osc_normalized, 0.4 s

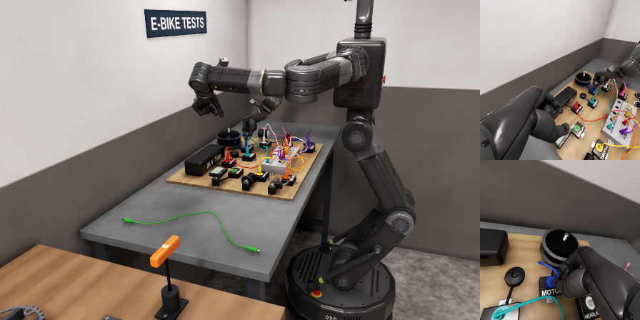R 478 -6 901, 13 23 -96, 86 -50 -1, 0, tips 15 39 124, 16 55 125, 6 44 70, -10 40 62, -21 40 55. L 436 397 1114, -29 -50 -82, -86 51 0, 11, tips 15 -29 125, 15 -66 126, 6 -43 74, -10 -40 66, -22 -39 59. Base. Camera -112 1570 1421, 35 -87 -35, -93 -36 -2

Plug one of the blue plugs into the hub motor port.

[-0.005, -0.001, -0.034, 0.000, 0.000, 0.000, 1.00, -0.004, -0.039, 0.016, -0.003, 0.039, 0.017, 0.000, 0.000, -0.017, 0.001, 0.006, -0.009, -0.001, 0.000, -0.008, -0.002, 0.001, 0.000, 0.000, 0.000, 0.000, 0.77, 0.000, 0.000, 0.000, 0.000, 0.000, 0.000, 0.000, 0.000, 0.000, 0.000, 0.000, 0.000, 0.000, 0.000, 0.000, 0.000, 0.000, 0.000]
